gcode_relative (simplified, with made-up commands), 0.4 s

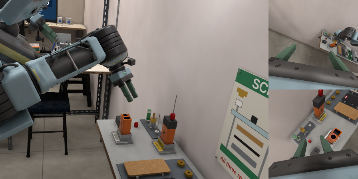R 601 -39 147, 35 -50 -79, -81 -59 1, 45. L 374 357 315, 66 -38 -65, -18 -92 35, 110. Base. Camera 37 -884 552, 52 78 -34, 85 -52 12

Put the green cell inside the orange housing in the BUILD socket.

T1 G91 G1 X53.4 Y18.2 Z-33.6 A-2.3 B-1.9 C25.6 S44.8
